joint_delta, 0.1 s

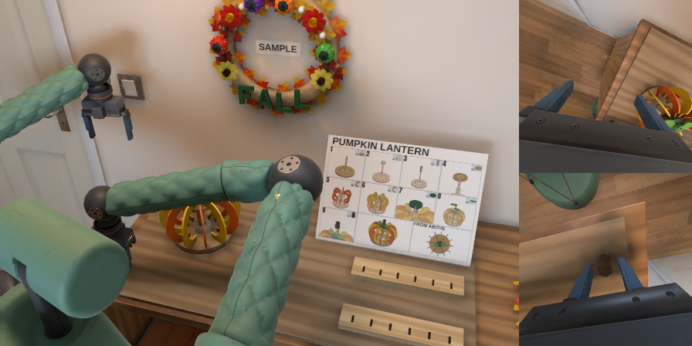R joints 105 -10 -98 109 101 -75 -80, 405 344 47, 0 0 -100, -29 96 0, 46. L joints 118 78 -96 106 101 -109 54, 640 574 265, 0 0 -100, 42 -91 0, 110. Torso joints 516. Camera -173 -580 1022, 66 49 -57, 57 -82 -5

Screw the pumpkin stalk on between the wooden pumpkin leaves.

R494498492500492505502500 L500500500501500500500500
